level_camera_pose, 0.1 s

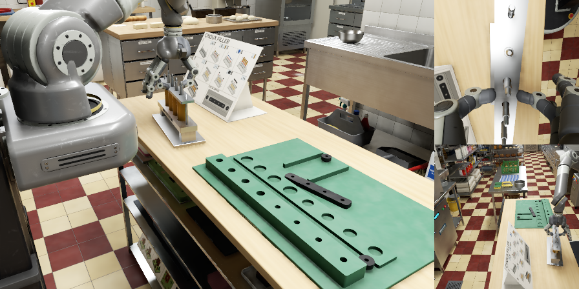R -145 379 1229, -2 100 -1, -92 -3 -38, 35, tips 0 -31 159, 30 95 176, 0 28 161, -30 94 176. Base. Camera 1375, 0 44 90, 100 0 0
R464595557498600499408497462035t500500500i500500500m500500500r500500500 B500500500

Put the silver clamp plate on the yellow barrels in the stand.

R464595557498600499408498462020t500509495m500486494
